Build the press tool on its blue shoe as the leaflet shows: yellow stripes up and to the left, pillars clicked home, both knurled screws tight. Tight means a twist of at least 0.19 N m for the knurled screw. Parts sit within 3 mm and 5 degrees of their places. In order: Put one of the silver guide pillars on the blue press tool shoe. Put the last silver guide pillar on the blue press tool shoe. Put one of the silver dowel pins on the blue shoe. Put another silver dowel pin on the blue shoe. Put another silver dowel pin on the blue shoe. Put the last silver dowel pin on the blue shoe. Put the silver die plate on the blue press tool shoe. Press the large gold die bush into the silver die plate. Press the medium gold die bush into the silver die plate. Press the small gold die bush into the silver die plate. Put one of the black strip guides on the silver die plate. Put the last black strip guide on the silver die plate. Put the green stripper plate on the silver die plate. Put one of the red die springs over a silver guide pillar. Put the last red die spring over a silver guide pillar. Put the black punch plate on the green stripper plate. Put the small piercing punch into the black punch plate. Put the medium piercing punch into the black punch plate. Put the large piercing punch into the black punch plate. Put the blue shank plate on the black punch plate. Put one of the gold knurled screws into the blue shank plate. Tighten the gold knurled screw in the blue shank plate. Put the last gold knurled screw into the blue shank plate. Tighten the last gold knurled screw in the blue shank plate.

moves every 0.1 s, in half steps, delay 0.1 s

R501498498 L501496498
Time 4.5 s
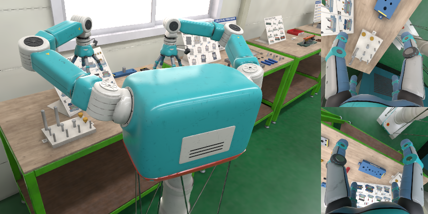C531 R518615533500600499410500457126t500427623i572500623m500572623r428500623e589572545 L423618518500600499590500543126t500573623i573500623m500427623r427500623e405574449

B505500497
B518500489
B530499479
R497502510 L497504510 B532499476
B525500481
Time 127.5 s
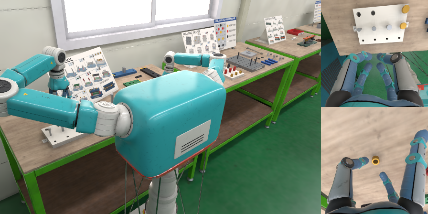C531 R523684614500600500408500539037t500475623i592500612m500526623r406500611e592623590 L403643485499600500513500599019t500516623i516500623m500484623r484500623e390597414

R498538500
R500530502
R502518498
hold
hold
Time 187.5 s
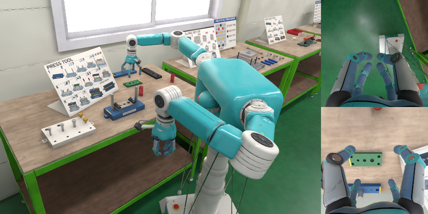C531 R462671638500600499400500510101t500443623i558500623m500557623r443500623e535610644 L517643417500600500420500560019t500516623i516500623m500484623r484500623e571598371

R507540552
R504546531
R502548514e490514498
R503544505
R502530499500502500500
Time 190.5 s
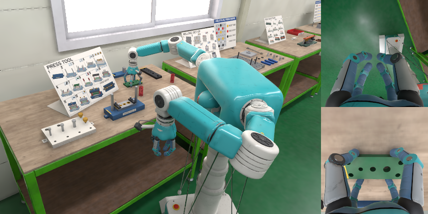C531 R463694646500600499400500509079t500452623i548500623m500545623r455500623e533619643 L517643417500600500420500560019t500516623i516500623m500484623r484500623e571598371

Rt500532492i453500483m500456482r544500482
R503486501
R503468501i455500483
R499440498498498501500
R501414493500494500500
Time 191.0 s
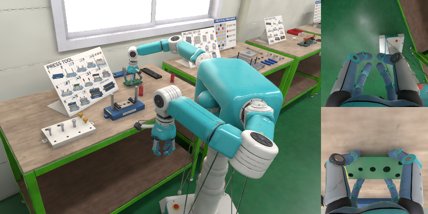C531 R463689646500600499400500509075t500454623i546500623m500543623r458500623e534616644 L517643417500600500420500560019t500516623i516500623m500484623r484500623e571598371

R501410479500478500500
R500428453500454500500
R501448437500436500500
R500462431500430500500
R501468433500430500500
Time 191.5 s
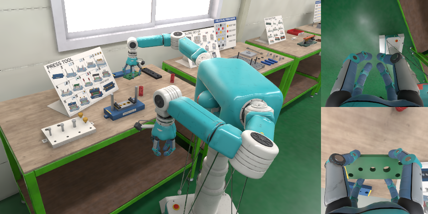C531 R463672633500600499406500465075t500454623i546500623m500543623r458500623e535611644 L517643417500600500420500560019t500516623i516500623m500484623r484500623e571598371

R502472430500430500500
R502472430500430500500e489492492
R500470431498430501500
R501470433500430500500
R501472433500430500500
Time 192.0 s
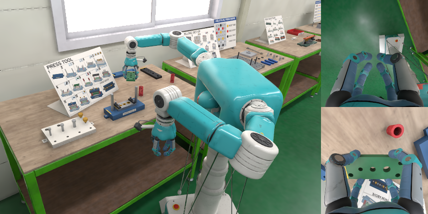C531 R463666615500600499448499414075t500454623i546500623m500543623r458500623e531610641 L517643417500600500420500560019t500516623i516500623m500484623r484500623e571598371

R502470430500430500500
R502470430500430500500
R500470431498430501500
R501472433500430500500
R501472433500430500500e471500476
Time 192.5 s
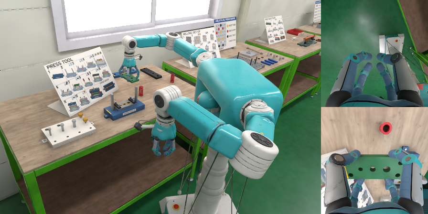C531 R463660598500600499507499400075t500454623i546500623m500543623r458500623e526611638 L517643417500600500420500560019t500516623i516500623m500484623r484500623e571598371

R500470431500430500500e469496473
R502470430500430500500m501457482
R503472432500430500500m501457482
R501470433500430500500m501457482
R500470431498430501500m502457482
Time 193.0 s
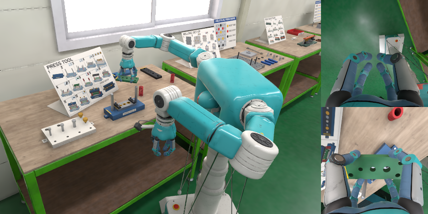C531 R463653577500600499572499431075t500454623i546500623m500543623r458500623e515612628 L517643417500600500420500560019t500516623i516500623m500484623r484500623e571598371

R500476431498430501500m502457482
R503484432501430502500m502457482
R502496439501436502500m502457482
R502512453500450500500m502457482
R501524466500466500500m502457482
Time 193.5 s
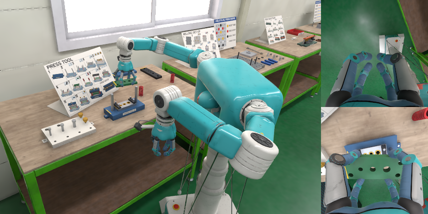C531 R463653560500600499599500484075t500454623i546500623m500543623r458500623e507614617 L517643417500600500420500560019t500516623i516500623m500484623r484500623e571598371

R502532481500478500500m502457482
R504536489500488500500i455499483m502457482r542499482
R505538496i455499483m502457482r542499482e501514502
R502538499i455499483m502457482r542499482e501512502
R503538501i455499483m502457482r542499482
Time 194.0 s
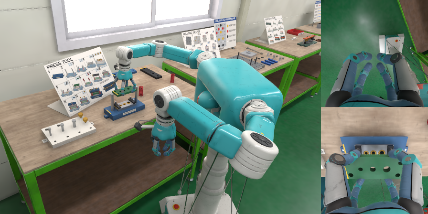C531 R463664557500600500600500495075t500454623i546500623m500543623r458500623e506619616 L517643417500600500420500560019t500516623i516500623m500484623r484500623e571598371

R503538501498498501500i455499483m502457482r542499482
R502534499i455499483m502457482r542499482
R504522500i455499483m502457482r542499482
R502506499i455499483m502457482r542499482
Ri455499483m502457482r542499482
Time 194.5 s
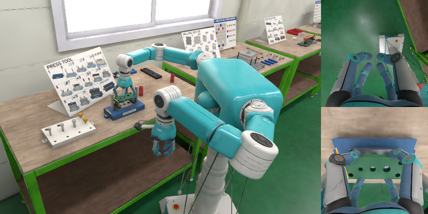C531 R463673557500600499600500495075t500454623i546500623m500543623r458500623e506623617 L517643417500600500420500560019t500516623i516500623m500484623r484500623e571598371

R503492501i455499483m502457482r542499482
Ri455499483m502457482r542499482
R503494501i455499483m502457482r542499482
R502500499i455499483m503457482r542499482
R501504497i455499483m503457482r542499482
R504502498i455499483m503457482r542499482
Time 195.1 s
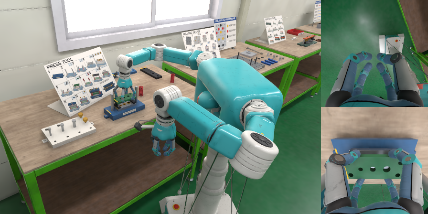C531 R463674557500600499600500495075t500454623i546500623m500543623r458500623e507623617 L517643417500600500420500560019t500516623i516500623m500484623r484500623e571598371

R504502498i455499483m503457482r542499482
R503502501i455499483m503457482r542499482
R503500501i455499483m503457482r542499482
Ri455499483m503457482r542499482
Ri455499483m503457482r542499482
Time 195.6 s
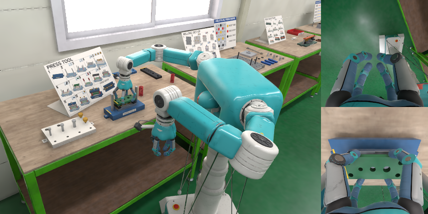C531 R463676557500600499600500495075t500454623i546500623m500543623r458500623e507624617 L517643417500600500420500560019t500516623i516500623m500484623r484500623e571598371

Ri455499483m503457482r542499482
R502494499500502500500i455499483m503457482r542499482
Ri455499483m503457482r542499482
Ri455499483m503457482r542499482
R503500501i455499483m503457482r542499482
R503510501i455499483m503457482r542499482
R503514501i455499483m503457482r542499482
